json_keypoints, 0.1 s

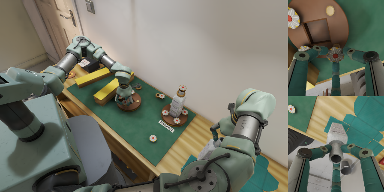R 603 -285 316, 0 0 -100, 30 -95 0, 23, tips 0 -19 146, 16 11 146, -17 11 146. L 434 244 92, -1 1 -100, 37 -93 -1, 37, tips 0 26 146, 24 -14 146, -22 -13 146. Base. Camera 179 -366 898, 36 55 -75, 86 -50 4
{"right": {"points": [602.9, -285.5, 436.3, 596.2, -264.6, 316.4, 609.1, -305.4, 316.2], "thumb": [0.0, -18.7, 145.5], "index": [16.4, 10.7, 145.8], "middle": [-16.7, 11.1, 146.3]}, "left": {"points": [434.4, 243.4, 211.9, 443.9, 217.8, 91.7, 423.2, 270.5, 92.1], "thumb": [0.0, 25.9, 146.1], "index": [24.0, -14.1, 146.1], "middle": [-21.7, -12.8, 145.9]}, "base": [0.0, 0.0, 0.000]}

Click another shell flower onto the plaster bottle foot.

{"right": {"points": [601.7, -284.9, 438.6, 597.3, -271.1, 318.7, 605.7, -297.8, 318.6], "thumb": [2.0, -0.7, 136.5], "index": [-8.6, -4.0, 129.8], "middle": [8.5, -3.6, 130.2]}, "left": {"points": [436.7, 241.0, 210.6, 444.5, 222.2, 90.5, 429.5, 261.4, 90.7], "thumb": [0.0, 18.5, 143.7], "index": [14.3, -8.5, 142.5], "middle": [-12.5, -6.6, 141.8]}}
